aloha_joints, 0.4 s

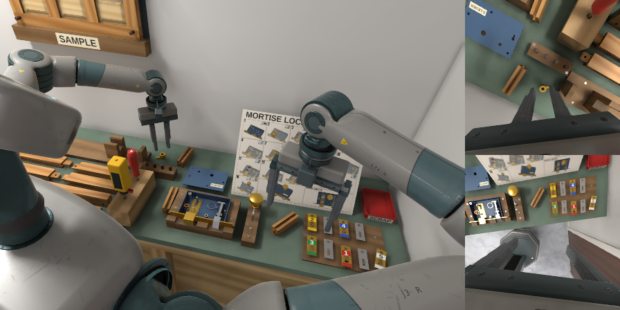R joints 111 57 -89 128 -70 97 -107, 446 -272 269, 0 0 -100, 0 -100 0, 128. L joints 99 43 -112 87 -82 74 -86, 669 315 72, 0 0 -100, -79 61 0, 36. Torso joints 687. Base. Camera -41 -332 805, 69 34 -64, 47 -88 5
[1.724, 0.749, -1.961, 1.522, -1.436, 1.291, -1.493, 0.28, 1.934, 0.994, -1.553, 2.241, -1.216, 1.696, -1.871, 1.00, 0.687, 0.000, 0.000, 0.000]

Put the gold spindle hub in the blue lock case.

[1.692, 0.744, -1.964, 1.488, -1.455, 1.271, -1.547, 0.28, 1.934, 0.995, -1.553, 2.241, -1.215, 1.696, -1.870, 1.00, 0.687, 0.000, 0.000, 0.001]
